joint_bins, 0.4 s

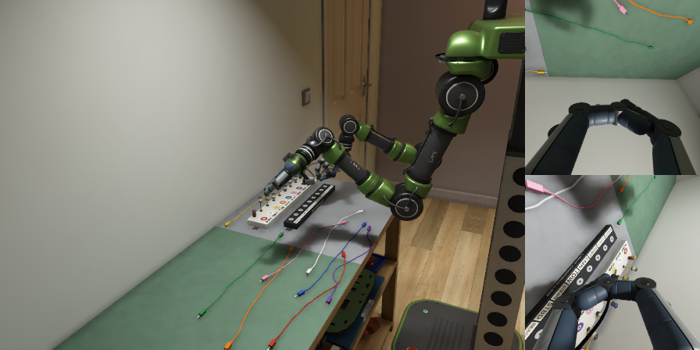R joints -26 17 104 4 -111 -30, 573 82 960, 44 63 -63, 32 55 77, 0, tips 0 -10 146, 12 -21 97, -12 10 143. L joints 15 13 119 -58 -83 -93, 573 493 1073, 58 47 -66, -36 88 32, 0, tips 0 18 145, 12 21 97, -12 -20 147. Torso joints 614. Base. Camera -52 1500 1624, 50 -78 -39, -85 -52 -7

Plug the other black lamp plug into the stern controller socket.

125 137 120 78 129 77 0 128 128 128 128 128 128 128 128 128 128 128 128 128 128 128 0 128 128 128 128 128 128 128 128 128 128 128 128 128
